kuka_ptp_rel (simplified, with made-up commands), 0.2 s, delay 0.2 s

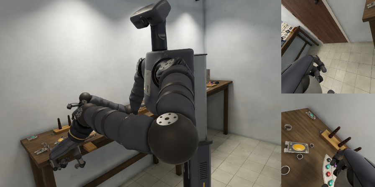R joints 15 21 -1 107 -7 -98 48, 523 -387 83, -1 -1 -100, 64 -77 0, 30, tips 16 16 107, 16 78 108, 6 43 74, -10 40 66, -21 39 59. L joints 58 67 -71 128 44 -66 55, 470 230 152, 0 0 -100, -98 20 0, 29, tips 16 -17 107, 17 -77 108, 6 -44 74, -10 -40 66, -22 -39 59. Torso joints 780. Base. Camera 306 827 521, -17 -96 -22, -98 20 -9

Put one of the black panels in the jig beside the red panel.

R: PTP_REL {A1 6.51, A2 -3.31, A3 -3.39, A4 -8.97, A5 -2.38, A6 2.71, A7 1.21}
R: GRIP(30.6)
L: PTP_REL {A1 -0.01, A2 0.05, A3 0.01, A4 0.04, A5 0.00, A6 0.02, A7 0.01}
L: GRIP(28.2)
